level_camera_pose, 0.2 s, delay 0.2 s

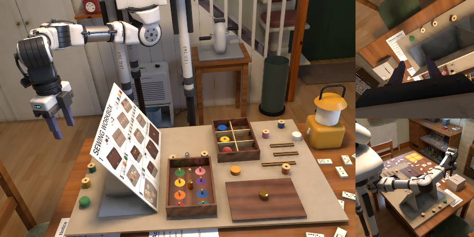R -360 456 670, 0 100 0, 26 0 97, 52. Base. Camera 789, -5 56 83, 100 9 0
R410614418500600500526500597052 B500500500

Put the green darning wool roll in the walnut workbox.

R405634415500600500519500598052
